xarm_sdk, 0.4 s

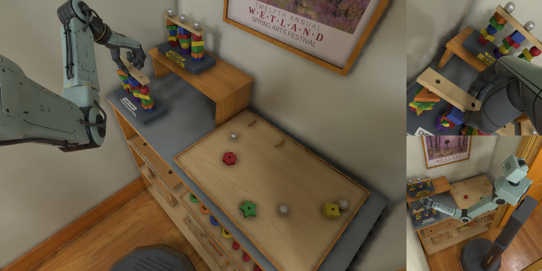R 639 273 191, 0 1 -100, 90 -43 0, 24, tips 20 35 148, 31 78 150, 8 78 150, -13 52 68. Base. Camera 55 -283 678, 59 25 -76, 39 -92 0
arm.set_servo_cartesian([639.1, 273.2, 191.0, -179.7, -0.5, 64.7])
arm.set_gripper_position(177)
arm.move_thumb(19.5, 34.9, 148.5)
arm.move_index(30.5, 77.9, 150.3)
arm.move_middle(7.9, 77.9, 149.9)
arm.move_ring(-13.3, 51.6, 67.9)
base.move(0.0, 0.0, 0.0)

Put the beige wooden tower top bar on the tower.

arm.set_servo_cartesian([638.5, 276.5, 176.8, -179.4, -0.8, 64.7])
arm.set_gripper_position(69)
arm.move_thumb(22.5, 61.9, 139.3)
arm.move_index(28.7, 63.1, 146.0)
arm.move_middle(7.3, 64.9, 144.8)
arm.move_ring(-13.3, 51.7, 67.9)
base.move(0.2, 0.0, 0.0)
